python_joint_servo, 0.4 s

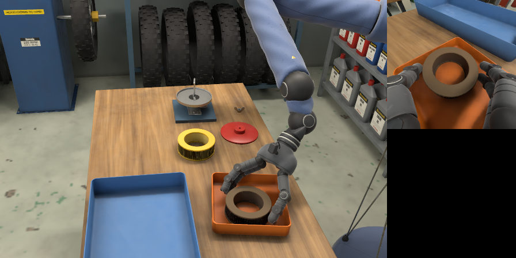R joints 101 29 -113 124 -38 -46 -133, 762 79 41, 68 41 -61, 52 -85 0, 131, tips 0 -79 177, 15 75 179, -15 75 178. Torso joints 539. Camera 1123 793 805, -22 -80 -56, -97 25 3
arm.servo_j([1.769, 0.511, -1.973, 2.172, -0.655, -0.796, -2.318])
arm.gripper.move(0.131)
arm.move_thumb(0.000, -0.079, 0.177)
arm.move_index(0.015, 0.075, 0.179)
arm.move_middle(-0.015, 0.075, 0.178)
torso.move(0.539)

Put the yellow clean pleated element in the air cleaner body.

arm.servo_j([1.796, 0.510, -1.957, 2.181, -0.694, -0.776, -2.279])
arm.gripper.move(0.133)
arm.move_thumb(0.000, -0.080, 0.177)
arm.move_index(0.015, 0.078, 0.178)
arm.move_middle(-0.015, 0.079, 0.178)
